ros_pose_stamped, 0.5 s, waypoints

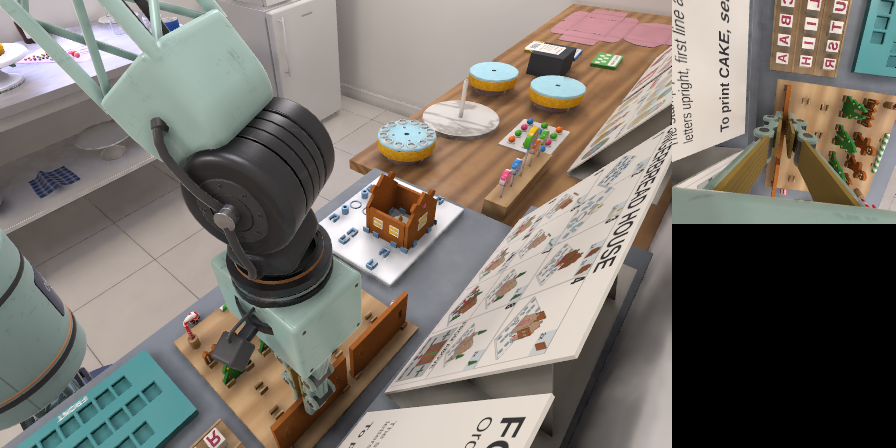R 313 -672 989, 0 0 -100, 1 100 0, 7. Base. Camera 178 -880 1494, 52 53 -67, 67 -74 -6
pose: {position: {x: 0.3131, y: -0.6716, z: 0.9886}, orientation: {x: 0.006, y: 1.000, z: 0.000, w: 0.000}}
gripper: {position: 0.0068}
base: {forward: 0.0000, left: 0.0000, turn_left: 0.000}

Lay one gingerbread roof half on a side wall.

pose: {position: {x: 0.3211, y: -0.6685, z: 1.0813}, orientation: {x: -0.009, y: 1.000, z: 0.004, w: -0.007}}
gripper: {position: 0.0078}
base: {forward: 0.0002, left: 0.0000, turn_left: 0.000}
